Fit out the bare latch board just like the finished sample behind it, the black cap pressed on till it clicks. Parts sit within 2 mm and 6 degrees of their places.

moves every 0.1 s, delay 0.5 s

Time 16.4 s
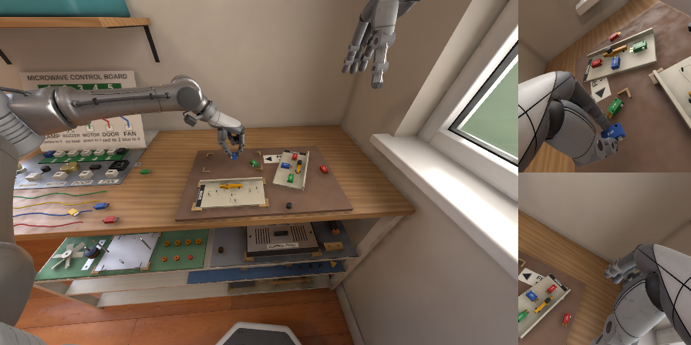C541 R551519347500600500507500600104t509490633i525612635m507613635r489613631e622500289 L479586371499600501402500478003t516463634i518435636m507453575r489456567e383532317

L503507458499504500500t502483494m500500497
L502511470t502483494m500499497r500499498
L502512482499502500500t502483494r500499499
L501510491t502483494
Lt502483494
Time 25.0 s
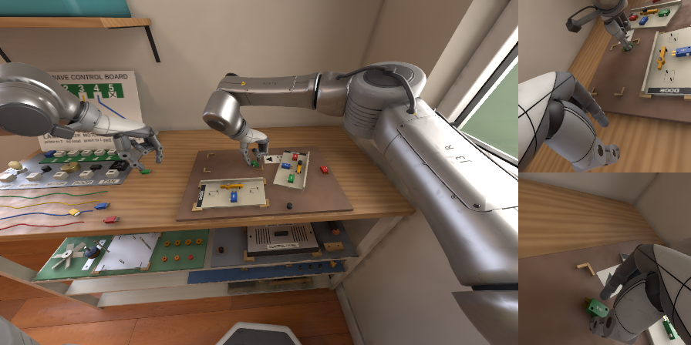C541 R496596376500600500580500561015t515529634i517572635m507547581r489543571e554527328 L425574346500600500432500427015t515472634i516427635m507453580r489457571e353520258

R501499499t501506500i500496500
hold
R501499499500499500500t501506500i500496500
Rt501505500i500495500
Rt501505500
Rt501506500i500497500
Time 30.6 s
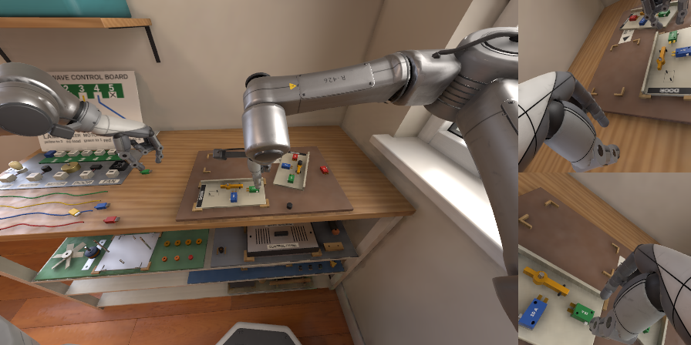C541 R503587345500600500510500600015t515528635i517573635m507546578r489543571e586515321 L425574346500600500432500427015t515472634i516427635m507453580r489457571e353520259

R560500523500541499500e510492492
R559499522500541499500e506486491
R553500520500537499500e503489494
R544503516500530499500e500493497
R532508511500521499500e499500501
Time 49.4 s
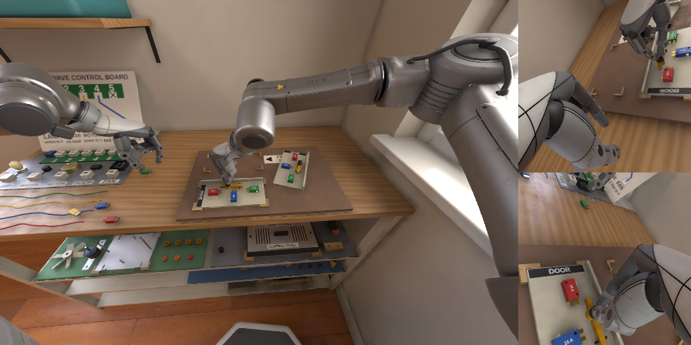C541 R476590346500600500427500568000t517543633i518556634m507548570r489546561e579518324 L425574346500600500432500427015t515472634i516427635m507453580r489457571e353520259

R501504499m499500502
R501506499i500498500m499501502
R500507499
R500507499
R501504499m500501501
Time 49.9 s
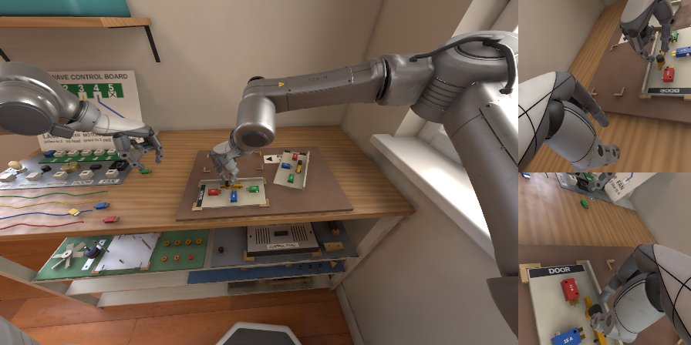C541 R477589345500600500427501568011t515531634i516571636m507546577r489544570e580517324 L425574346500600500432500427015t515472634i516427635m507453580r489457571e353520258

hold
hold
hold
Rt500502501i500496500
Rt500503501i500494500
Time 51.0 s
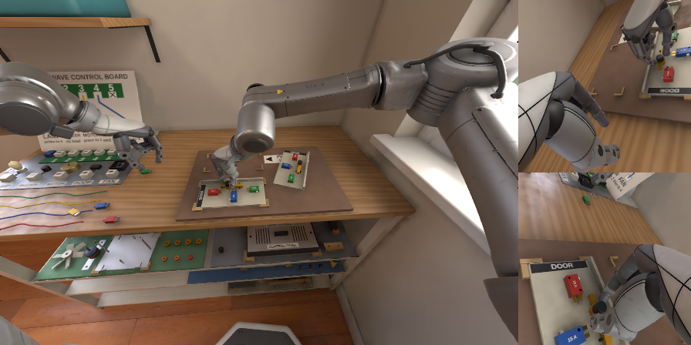C541 R477593345500600500427501568006t516534635i517565636m507547580r489543571e579519324 L425574346500600500432500427015t515472634i516427635m507453580r489457571e353520258

Rt501512496i502487496
Rt501511496r500500497
Rt501511497m500500497r500500497
R501497498t501511497m500500497r500500497
R501496498t501511497m500500497r500500497
Rt501511497m500500497r500501497
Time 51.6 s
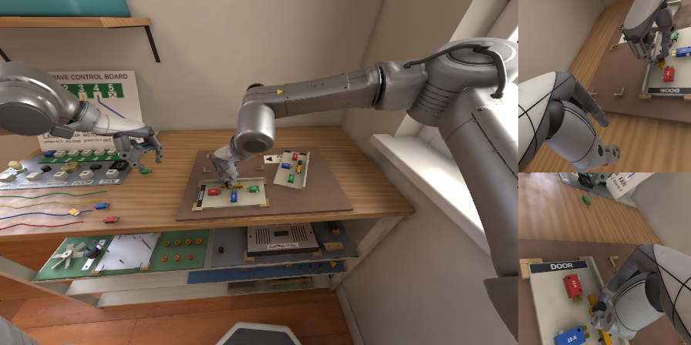C541 R477593345500600500427501568004t516536634i517563635m507547578r489544570e579519324 L425574346500600500432500427015t515472634i516427635m507453580r489457571e353520258

Rt501511497m500500497r500501497
Rt501511497m500500497r500501497
Rt501511497m500500497
R501500499t500506498i501494498m500500499
R501501499t500500499i500500501m500500502r500500502
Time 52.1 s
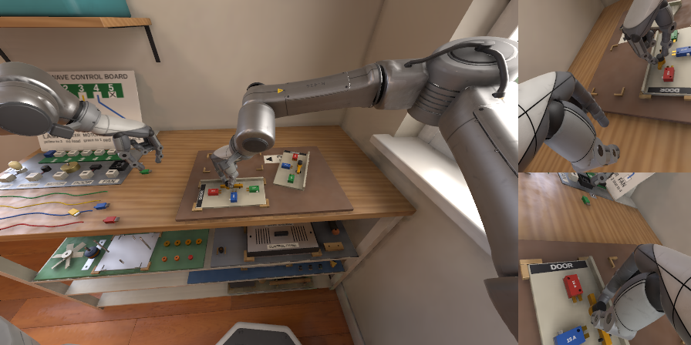C541 R477592345500600500427501568003t516536634i517563636m507548574r489544565e579519324 L425574346500600500432500427015t515472634i516427635m507453580r489457571e353520258

Rt500499500i500501500m500500502r500500502
hold
Rt500499500i500500499
Rt500499500i500501499
Rt499496500i499505499
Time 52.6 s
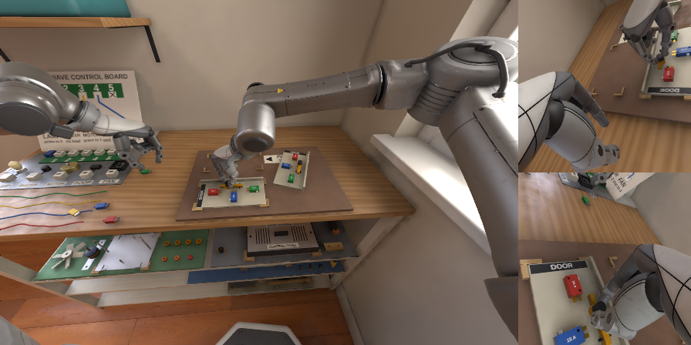C541 R477593345500600500427501568004t516536634i517564636m507548571r489545562e579519324 L425574346500600500432500427015t515472634i516427635m507453580r489457571e353520258

Rt499496500i499507499m500500502r500499504
Ri499506500m500501504r500499505
R500495499r500499506
R500487499t499496500i500504500m500500502
R504475499t499493500i500506500m500500502r500500503
R512463498t498491500i500508500m500500502
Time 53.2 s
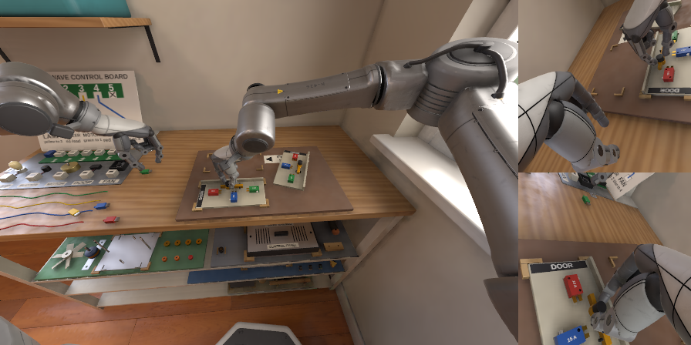C541 R477593345500600500427501568009t516532634i517567635m507548572r489545564e579519324 L425574346500600500432500427015t515472634i516427635m507453580r489457571e353520258

R520456497m500500502e521478486
R528452497m500500502
R532456497
R531464497m500499502
R525474497
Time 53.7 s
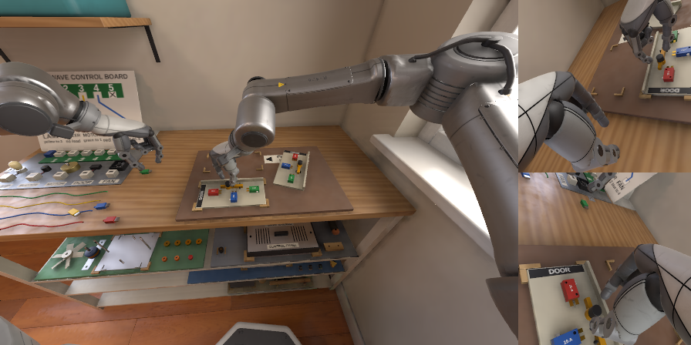C541 R478586345500600500427501568020t515526634i516576635m507548577r489543571e582515322 L425574346500600500432500427015t515472634i516427635m507453580r489457571e353520258

R517483498
R510491499
hold
R502499499
hold
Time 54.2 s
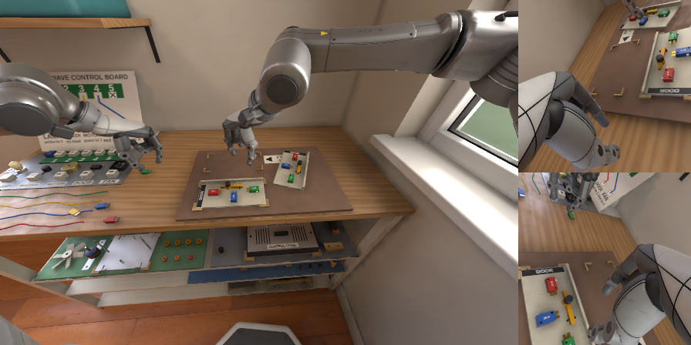C541 R490566344500600500427500568028t514521634i516581635m507548579r489544571e594507315 L425574346500600500432500427015t515472634i516427635m507453580r489457571e353520258

hold
hold
hold
hold
hold
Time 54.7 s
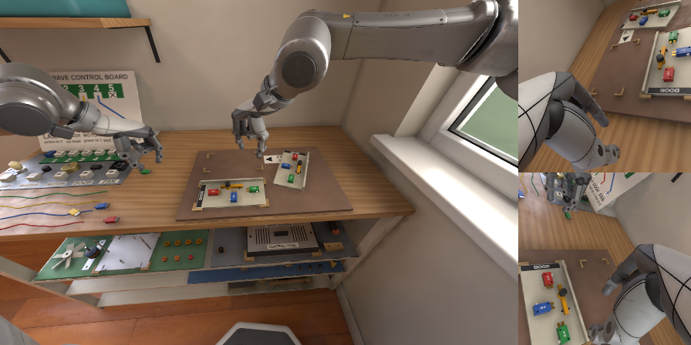C541 R495562344500600500427501568028t514521634i516581635m507547580r489544571e599507312 L424574346500600500432500427015t515472634i516427635m507453580r489457571e353520258

hold
hold
hold
hold
hold
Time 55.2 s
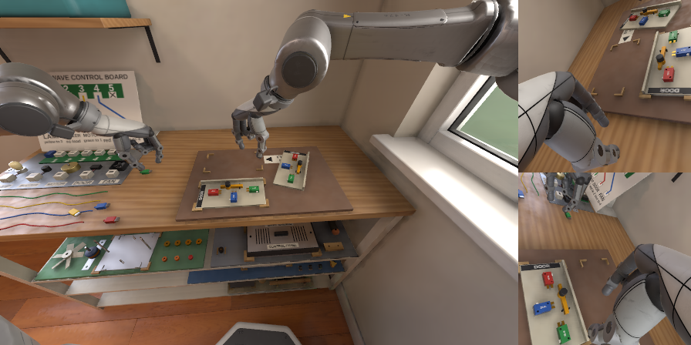C541 R495562344500600500427501568028t514521634i516581635m507547580r489544571e599507312 L424574346500600500432500427015t515472634i516427635m507453580r489457571e353520258

done
